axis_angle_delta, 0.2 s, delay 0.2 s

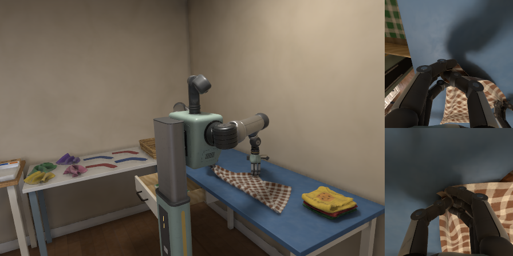R 567 67 856, -4 -2 -100, -58 -81 4, 0, tips 0 -3 140, 23 4 143, 0 13 145, -23 4 143. L 333 251 917, -11 -14 -98, 99 -1 -11, 0, tips 0 -2 140, 23 6 141, 0 -13 149, -23 4 142. Base. Camera -656 -1152 1559, 50 84 -21, 85 -52 -5

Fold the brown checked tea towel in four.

right position: 0.0 0.0 -0.1; rotation: 0.93 0.36 -0.04 0.1; thumb: 0.0 1.3 -0.7; index: 0.0 -0.3 -0.1; middle: 0.0 -1.4 -0.4; ring: 0.0 -0.4 -0.1
left position: 0.1 0.0 0.0; rotation: 0.84 0.53 -0.09 0.1; thumb: 0.0 -1.2 -0.7; index: 0.0 0.0 0.0; middle: 0.0 2.0 -0.8; ring: 0.0 0.2 -0.1
base: 0.0 0.0 0.0
